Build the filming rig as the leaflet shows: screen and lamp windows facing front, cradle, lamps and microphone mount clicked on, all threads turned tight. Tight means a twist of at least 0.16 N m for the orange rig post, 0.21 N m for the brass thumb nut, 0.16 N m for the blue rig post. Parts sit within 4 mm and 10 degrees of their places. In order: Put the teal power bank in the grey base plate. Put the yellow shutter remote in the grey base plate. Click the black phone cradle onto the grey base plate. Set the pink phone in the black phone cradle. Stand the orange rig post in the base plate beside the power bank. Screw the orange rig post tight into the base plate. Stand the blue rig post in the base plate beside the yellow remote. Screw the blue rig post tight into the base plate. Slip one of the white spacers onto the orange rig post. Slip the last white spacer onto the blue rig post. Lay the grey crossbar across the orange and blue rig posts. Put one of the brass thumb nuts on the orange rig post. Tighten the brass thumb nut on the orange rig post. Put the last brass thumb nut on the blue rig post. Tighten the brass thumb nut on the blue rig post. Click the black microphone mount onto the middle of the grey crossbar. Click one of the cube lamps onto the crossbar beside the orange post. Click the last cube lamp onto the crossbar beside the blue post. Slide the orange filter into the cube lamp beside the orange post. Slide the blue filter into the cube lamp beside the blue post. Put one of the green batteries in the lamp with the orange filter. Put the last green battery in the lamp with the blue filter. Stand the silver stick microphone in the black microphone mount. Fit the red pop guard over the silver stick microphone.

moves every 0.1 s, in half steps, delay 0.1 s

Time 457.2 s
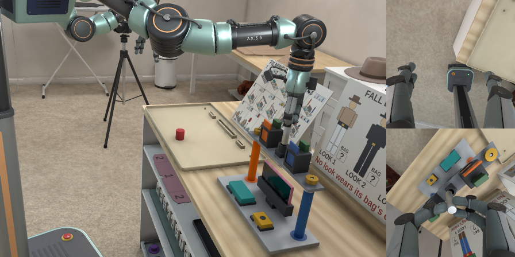C524 R570594481500600502535498594007t500487630i512511630m488511630e490541479 L457605672500600500562500421126t500575645i512426647m488426647e396574628

R494498500512500497500t500506497i500495497m500494496
R494498502510500497500
hold
R496500501
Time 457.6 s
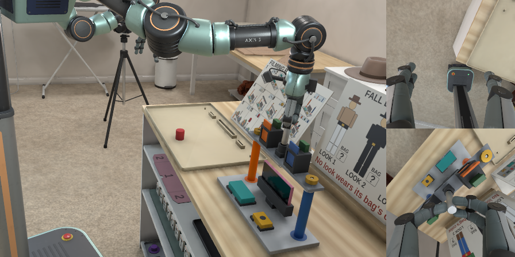C524 R570594481502600509535491593007t500487630i512511630m488511630e489541477 L457605672500600500562500421126t500575645i512426647m488426647e396574628

R496504501
R496508501
R496508499
R496506499
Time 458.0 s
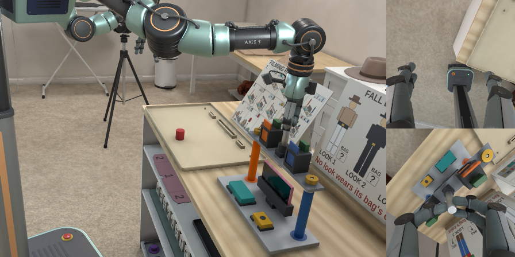C524 R570597481502600509535491593007t500487630i512511630m488511630e489541477 L457605672500600500562500421126t500575645i512426647m488426647e396574628

R494506500
R494506502
R496506501
R496506501
